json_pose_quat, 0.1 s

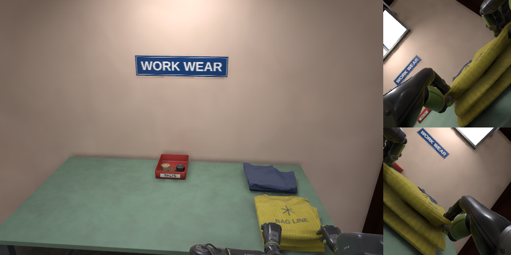R 575 -115 77, 78 2 -63, 62 17 77, 3, tips 14 30 124, 22 47 125, 4 48 126, -13 48 122, -27 49 109. L 574 102 77, 77 1 -64, -62 25 -74, 3, tips 18 -31 124, 21 -49 125, 4 -47 126, -13 -47 122, -27 -49 109. Base. Camera -446 408 994, 93 5 -37, 6 -100 0
{"right": {"position": [0.575, -0.115, 0.077], "rotation": [0.325, 0.577, 0.694, 0.282], "gripper": 0.003, "thumb": [0.014, 0.030, 0.124], "index": [0.022, 0.047, 0.125], "middle": [0.004, 0.048, 0.126], "ring": [-0.013, 0.048, 0.122], "little": [-0.027, 0.049, 0.109]}, "left": {"position": [0.574, 0.102, 0.077], "rotation": [0.340, -0.556, 0.714, -0.255], "gripper": 0.003, "thumb": [0.018, -0.031, 0.124], "index": [0.021, -0.049, 0.125], "middle": [0.004, -0.047, 0.126], "ring": [-0.013, -0.047, 0.122], "little": [-0.027, -0.049, 0.109]}, "base": [0.000, 0.000, 0.000]}

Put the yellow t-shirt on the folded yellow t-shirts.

{"right": {"position": [0.576, -0.116, 0.072], "rotation": [0.326, 0.575, 0.694, 0.284], "gripper": 0.000, "thumb": [0.019, 0.060, 0.112], "index": [0.018, 0.030, 0.117], "middle": [0.005, 0.039, 0.120], "ring": [-0.013, 0.047, 0.121]}, "left": {"position": [0.575, 0.101, 0.073], "rotation": [0.345, -0.554, 0.712, -0.260], "gripper": 0.000, "thumb": [0.018, -0.061, 0.112], "index": [0.019, -0.030, 0.117], "middle": [0.005, -0.038, 0.120], "little": [-0.027, -0.048, 0.109]}}
